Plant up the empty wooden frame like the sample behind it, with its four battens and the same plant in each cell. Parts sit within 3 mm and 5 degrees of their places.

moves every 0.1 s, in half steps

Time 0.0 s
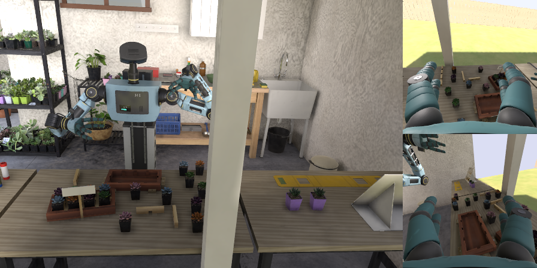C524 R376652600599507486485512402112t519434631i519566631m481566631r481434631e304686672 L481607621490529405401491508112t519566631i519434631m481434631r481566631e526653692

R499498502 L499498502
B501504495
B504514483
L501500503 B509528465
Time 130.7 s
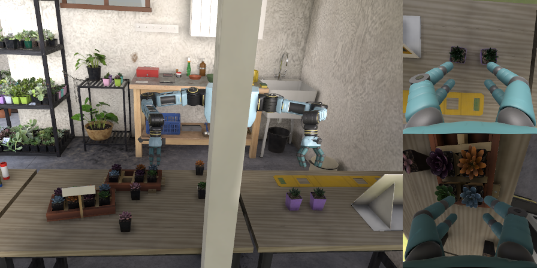C524 R449697610501597476492523597050t519467631i519533631m481533631r481467631e426643696 L637673573504593463401499489057t519537631i519463631m481463631r481537631e669635661

R630466542514506517500i500502500m500502500r500498500
R644484546517508520500t500497500i500503500m500502500r500498500
R648496548518508521500t500498500e541508400
R649500549518508524500t500498500i500503500m500502500r500498500e553512389
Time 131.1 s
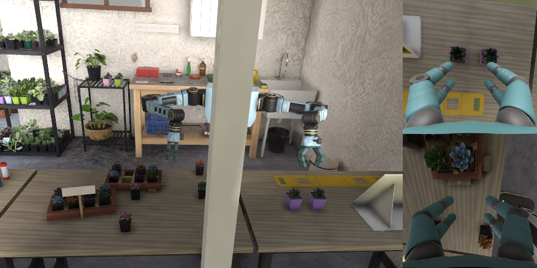C524 R471692617489598485494514599055t519464631i519535631m481535631r481465631e429644685 L637673573504593463401499489057t519537631i519463631m481463631r481537631e669635661

R651500551518508524500r500498500e574512377
R649502549517508523500t500498500i500502500m500503500r500497500e584496376
R637514547516508518500e590472387
R617524539513506515500t500498500i500502500e587456405
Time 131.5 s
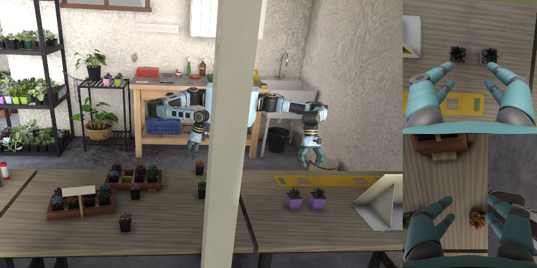C524 R496693625475597495498504600059t519462631i519537631m481538631r481462631e442643665 L637674573504593463401499489057t519537631i519463631m481463631r481537631e669635661

R587530531509504511500e575462431
R556530523505502506500i500501500e552470456
R527520514503502503500e530480477
Re515490490
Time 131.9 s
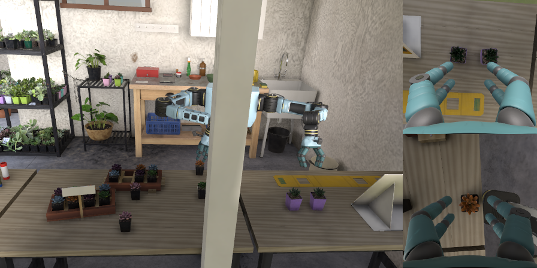C524 R508698629469595500500500600061t519461631i519538631m481538631r481462631e453637655 L637674573504593463401499489057t519537631i519463631m481463631r481537631e669635661

hold
hold
hold
R498516501500498497500
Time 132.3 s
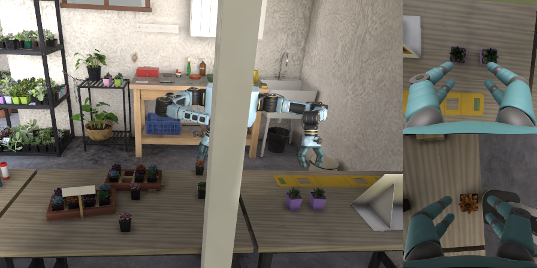C524 R508698629470595500500500600061t519461631i519538631m481538631r481462631e453637655 L637673573504593463401499489057t519537631i519463631m481463631r481537631e669635661

R498534501t500501500i500499500m500499500r500501500
R497554503500496500500t500505500i500493500m500493500r500507500
R497564503t500503500i500497500m500497500r500503500
R497562503t500504500i500495500m500494500r500506500
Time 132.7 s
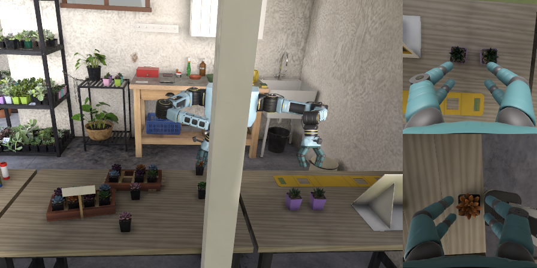C524 R508707629470595500498499600054t519465631i519535631m481535631r481466631e454640655 L637673573504593463401499489057t519537631i519463631m481463631r481537631e669635661

R497552503t500501500i500501500m500501500r500499500
R498532501i500501500m500501500r500499500
R498514501t500499500i500501500
hold
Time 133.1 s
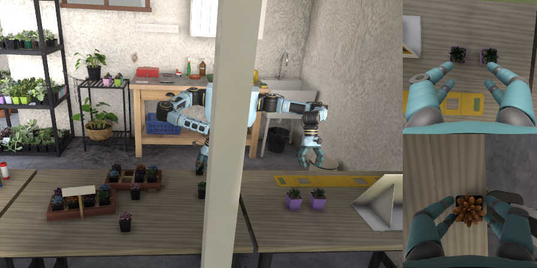C524 R508713629470595500498500600053t519465631i519535631m481535631r481465631e454644654 L637673573504593463401499489057t519537631i519463631m481463631r481537631e669635661

Rt500505500i500495500m500495500r500505500
Rt500505500
Rt500505500i500495500
Rt500505500i500495500m500495500r500505500
Rt499500500i500499500m500495500r500505500
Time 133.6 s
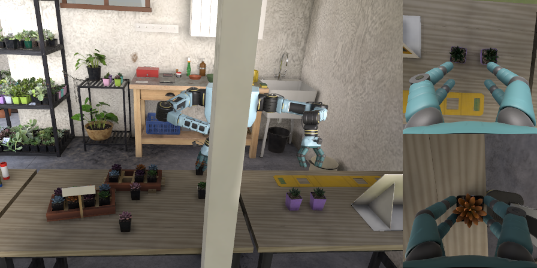C524 R508713629470595500498500600044t519470631i519531631m481530631r481470631e454644654 L637673573504593463401499489057t519537631i519463631m481463631r481537631e669635661

Rt500501500i500497499m500497500r500503500
Rt500505499i500490498m500492499r500508499
Rt500510498i500485497m500486497r500514497
Rt500511497i500484496m500485496r500515496
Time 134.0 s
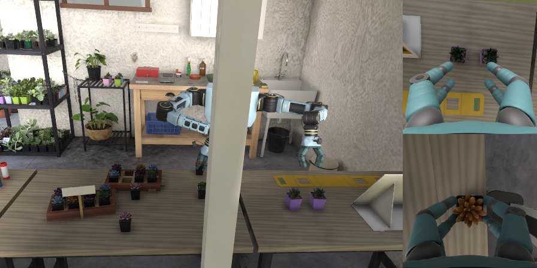C524 R508713629470595500498500600042t519471631i519529631m481529631r481471631e454644654 L637673573504593463401499489057t519537631i519463631m481463631r481537631e669635661

Rt500510498r500515496
hold
hold
R500480503
R500456503
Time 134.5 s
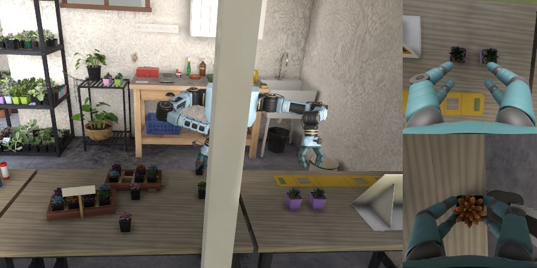C524 R508713629470595500498500600042t519471631i519529631m481529631r481471631e454643654 L637673573504593463401499489057t519537631i519463631m481463631r481537631e669635661

R498418501
R493388501
R475372492e479428515
R448376482e469418529
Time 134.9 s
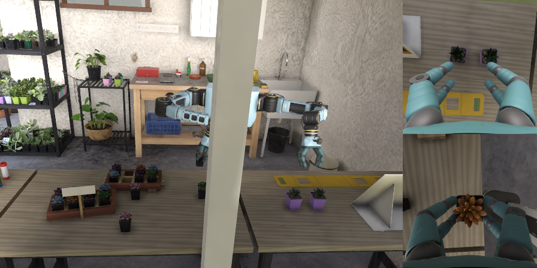C524 R507696629470595499498500600042t519471631i519529631m481529631r481471631e452636656 L637673573504593463401499489057t519537631i519463631m481463631r481537631e669635661

R409412464
R376452450500498500500
R356484441
R348496438500496500500
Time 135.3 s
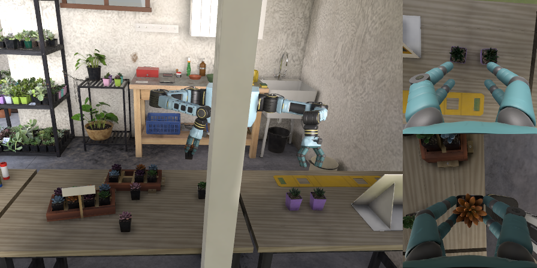C524 R489685621471596499497500600042t519471631i519529631m481529631r481471631e442629665 L637673573503593463401499489057t519537631i519463631m481463631r481537631e669635661

R348500438
R348500438500496503500
R346500439500496503500
R345500438
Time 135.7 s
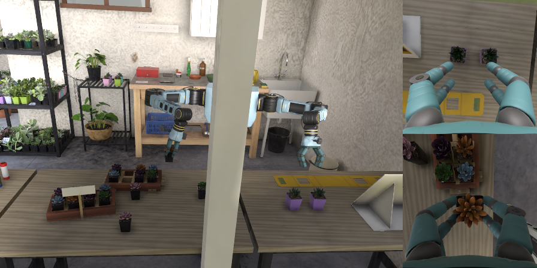C524 R464685610471596500495499600042t519471631i519529631m481529631r481471631e436630673 L637673573504593463401499489057t519537631i519463631m481463631r481537631e670635661

R345500438498496501500
R348500438497496503500e500500500
R348500438498496504500
R352504440498496504500
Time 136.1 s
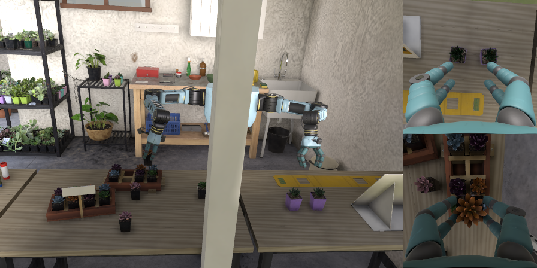C524 R438685599471596499493499600042t519471631i519529631m481529631r481471631e435631674 L637673573504593463401499489057t519537631i519463631m481463631r481537631e670635661

R367526445
R392550456
R427562470
R459558485
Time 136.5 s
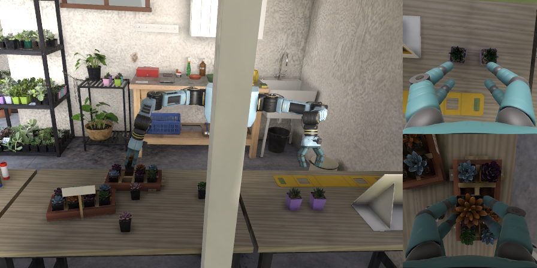C524 R418691591471596499492498600042t519471631i519529631m481529631r481471631e439634668 L637673573504593463401499489057t519537631i519463631m481463631r481537631e670635661

R483538496497498503500
hold
hold
hold
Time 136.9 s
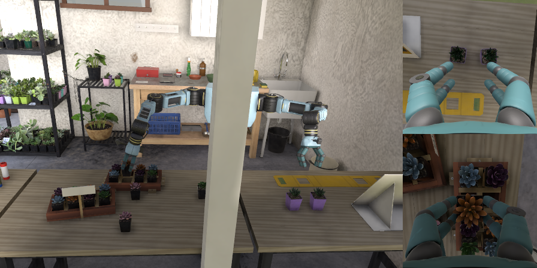C524 R415696590470595498492499600042t519471631i519529631m481529631r481471631e440636667 L637673573504593463401499489057t519537631i519463631m481463631r481537631e670635661

hold
R499516498
R497532497498500501500
R497550497
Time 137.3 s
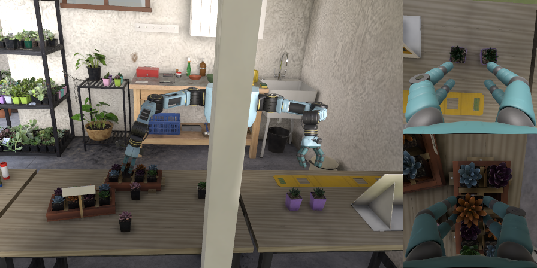C524 R415699589470595498492500600042t519471631i519529631m481529631r481471631e440637667 L637673573504593463401499489057t519537631i519463631m481463631r481537631e670635661

R497556500
R500552503
R501540504
R501528504
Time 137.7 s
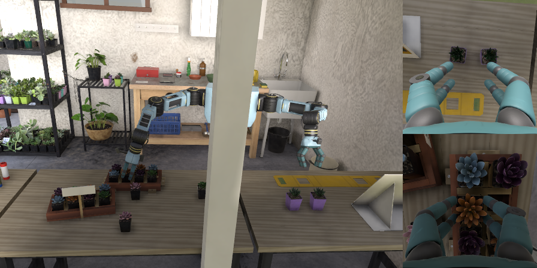C524 R415708589469595497492500600042t519471631i519529631m481529631r481471631e441641666 L637673573504593463401499489057t519537631i519463631m481463631r481537631e670635661

R501520502
R501514502
R501506502
hold
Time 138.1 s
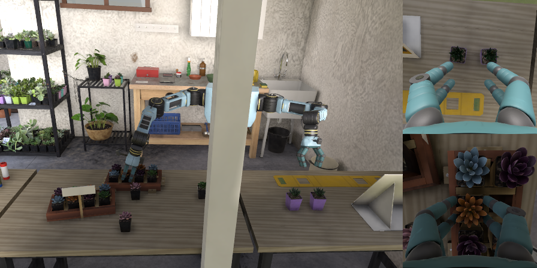C524 R415711589469595497492500600042t519471631i519529631m481529631r481471631e442642665 L637673573504593463401499489057t519537631i519463631m481463631r481537631e670635661

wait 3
Rt500504499i500492498m500493498r500507498
Rt500499500i500499500m500499500r500499500
Rt500498500i500502500m500502500r500498500
Rt500496500i500504500m500504500r500496500
Rt500493500i500507500m500508500r500493500
hold
